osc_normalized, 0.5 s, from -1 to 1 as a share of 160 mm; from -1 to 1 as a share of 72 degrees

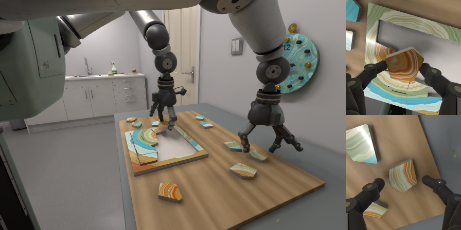R 673 -196 48, 1 0 -100, 92 -39 1, 60, tips 0 -40 145, 23 102 130, 0 38 147, -23 102 130. L 451 59 79, 1 14 -99, 18 -97 -13, 49, tips 0 35 145, 23 -91 137, 0 -32 147, -23 -91 138. Base. Camera 268 -501 305, 34 89 -31, 93 -36 -2

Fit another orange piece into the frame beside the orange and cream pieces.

[0.000, 0.000, -0.002, 0.000, 0.000, 0.000, 0.04, 0.000, 0.000, 0.000, 0.000, 0.000, 0.000, 0.000, 0.000, 0.000, 0.000, 0.000, 0.000, -0.081, -0.065, -0.156, 0.008, 0.026, -0.180, 0.46, 0.000, 0.000, 0.000, 0.000, 0.000, 0.000, 0.000, 0.000, 0.000, 0.000, 0.000, 0.000, 0.000, 0.000, 0.000]
